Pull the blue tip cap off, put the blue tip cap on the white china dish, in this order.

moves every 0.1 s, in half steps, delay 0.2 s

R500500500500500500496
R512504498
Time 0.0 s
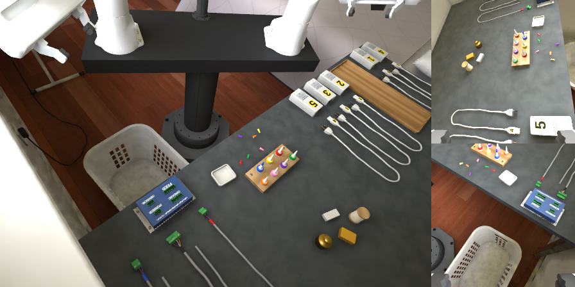C555 R443580357571568482476500403080e421499476 L609576413462554425431538562080e568519547

R529512494500500502488
R552522491501500504500
R572528488501502504491
R587532485501502504500
R593538484501502504490
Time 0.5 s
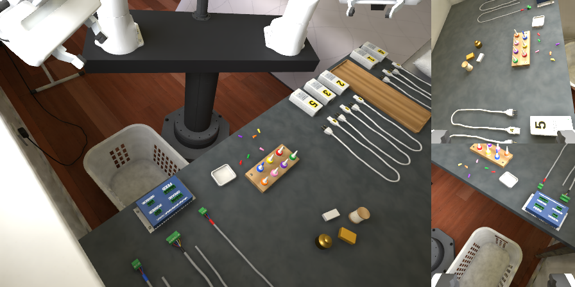C555 R451583355570569482476500403060e422499474 L609576413462554425431538562080e568519547

R597540483501502504500
R599540483501502504491
R597540483499502506500
R595542483499502506491
R597544483501502504500
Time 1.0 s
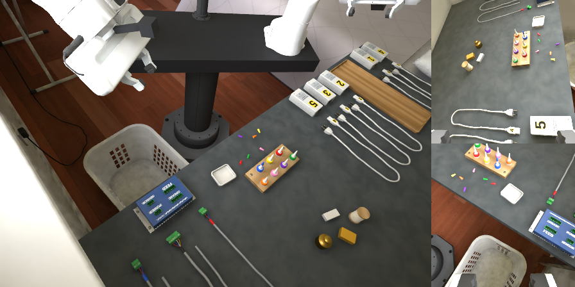C555 R477593351566573483474501403040e426501463 L609576413462554425431538562080e568519547

R597546483501502504492
R595546483499502504500
R595546483499502506500
R593548482499502506500
R595552483499502504500
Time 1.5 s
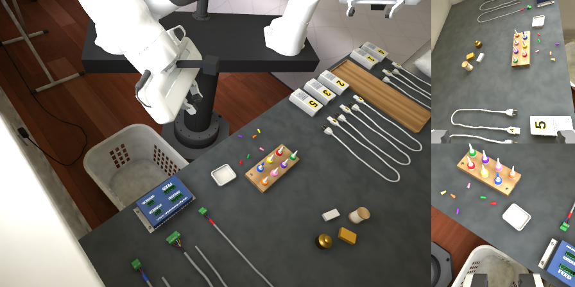C555 R501604346563576483473501404023e434506447 L609576413462554425431538562080e568520547

R591554484501504504500
R589556484501504504500
R585558483499502504500
R581564483499502504500
R569562485499502504500
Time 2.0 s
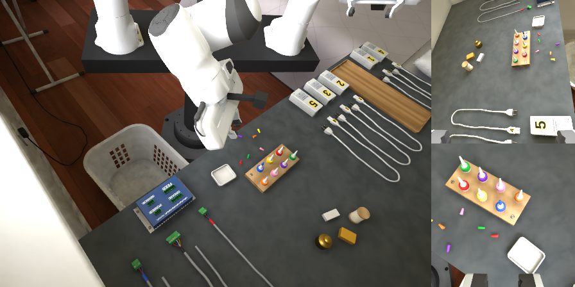C555 R528620341558580483471501404023e447518432 L609576413462554425431538562080e568520547

R554556489
R534546490498502502500
R519538492
R511522495
hold
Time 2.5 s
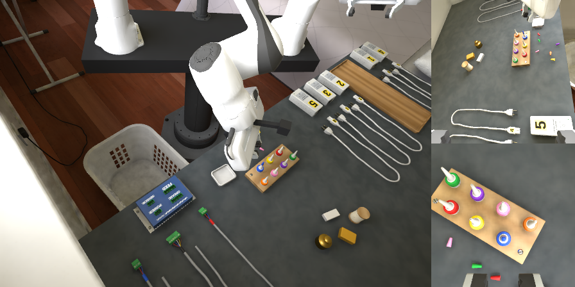C555 R543635338555582483470500405023e459532423 L609576412462554425431538562080e568519547

R500500500500500500500
hold
hold
R506508499
R515518496
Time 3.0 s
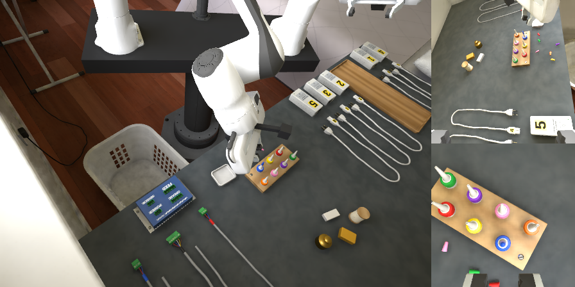C555 R544637338555582483470500405023e460534422 L609576412462554425431538562080e568519547

R521528495
R523530493
R521528495
R517524496
R511516495
